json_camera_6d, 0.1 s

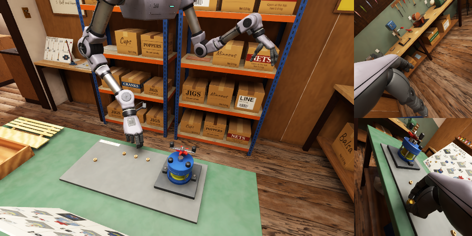R -183 123 842, 0 88 48, 40 44 -80, 12, tips 15 33 124, 22 60 125, 5 59 125, -12 41 58, -27 38 54. L 485 -321 1001, -4 84 54, -83 -33 45, 96, tips 15 12 123, 26 -105 124, 5 -106 125, -16 -106 122, -40 -102 103. Base. Camera 612, 4 -84 -55
{"right": {"position": [-0.183, 0.123, 0.842], "rotation": [0.914, -0.192, 0.356, 0.405, 0.439, -0.802], "gripper": 0.012, "thumb": [0.015, 0.033, 0.124], "index": [0.022, 0.060, 0.125], "middle": [0.005, 0.059, 0.125], "ring": [-0.012, 0.041, 0.058], "little": [-0.027, 0.038, 0.054]}, "left": {"position": [0.485, -0.321, 1.001], "rotation": [-0.553, 0.436, -0.710, -0.833, -0.328, 0.447], "gripper": 0.096, "thumb": [0.015, 0.012, 0.123], "index": [0.026, -0.105, 0.124], "middle": [0.005, -0.106, 0.125], "ring": [-0.016, -0.106, 0.122], "little": [-0.040, -0.102, 0.103]}, "base": [0.000, 0.000, 0.000]}

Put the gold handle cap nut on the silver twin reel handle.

{"right": {"position": [-0.175, 0.090, 0.814], "rotation": [0.890, -0.221, 0.400, 0.457, 0.424, -0.782], "gripper": 0.000, "thumb": [0.017, 0.047, 0.119], "index": [0.021, 0.052, 0.122], "middle": [0.005, 0.053, 0.122], "ring": [-0.012, 0.042, 0.056], "little": [-0.027, 0.039, 0.052]}, "left": {"position": [0.485, -0.321, 1.001], "rotation": [-0.552, 0.436, -0.710, -0.833, -0.327, 0.446], "gripper": 0.096, "thumb": [0.015, 0.012, 0.123], "index": [0.026, -0.105, 0.124], "middle": [0.005, -0.106, 0.125], "ring": [-0.016, -0.106, 0.122], "little": [-0.040, -0.102, 0.103]}, "base": [0.000, 0.000, 0.000]}
